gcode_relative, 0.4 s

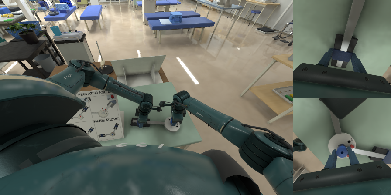R 464 77 54, 0 0 -100, 89 45 0, 33. L 377 251 20, -7 14 -99, -89 -45 0, 57. Base. Head 31 49. Camera 96 41 647, 56 34 -75, 52 -85 0

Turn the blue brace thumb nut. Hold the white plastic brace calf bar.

T1 G91 G1 X0.2 Y0.0 Z-0.3 A0.0 B0.0 C-40.7 S22.6
T2 G91 G1 X0.0 Y0.0 Z0.0 A0.0 B0.0 C0.0 S47.9
